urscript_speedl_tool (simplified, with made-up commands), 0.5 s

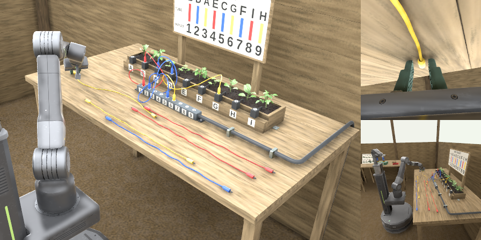R -504 848 1934, -26 71 66, -93 0 -36, 24. Base. Camera 866, 2 50 87, 100 -4 0

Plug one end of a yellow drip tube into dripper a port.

speedl(in_tool([-0.007, -0.003, -0.006, 0.00, 0.00, -0.02]), a=5)
rq_move(255)
set_base([0.000, 0.000, 0.000])
